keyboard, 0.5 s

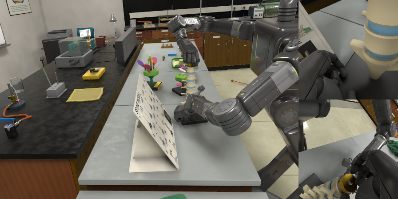R 185 348 1168, 0 100 0, 43 0 -90, 25, tips 16 19 106, 16 75 107, 6 44 74, -10 40 66, -21 39 59. L 155 620 1124, 29 87 41, 82 0 -58, 14, tips 17 -26 106, 17 -68 108, 6 -43 74, -10 -40 66, -22 -39 59. Base. Camera 638, -3 40 91, 100 7 0

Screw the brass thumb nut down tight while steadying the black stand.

R> e1 x6 thumb 1 4 0 index 0 -6 0 L> z2 thumb 0 1 0
